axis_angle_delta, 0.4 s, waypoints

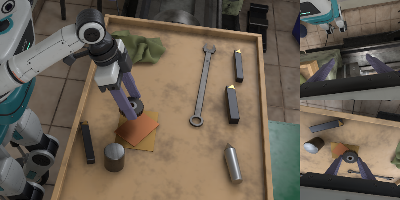R 544 -321 1330, 40 1 -92, 0 100 0, 61. L 406 241 1292, 0 0 -100, 0 100 0, 128. Camera 615 -1110 2221, -2 67 -74, 99 11 7

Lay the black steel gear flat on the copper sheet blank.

right position: 2.1 -2.9 -1.6; rotation: -0.61 -0.78 -0.16 0.6; gripper: 5.0
left position: 0.0 0.0 0.0
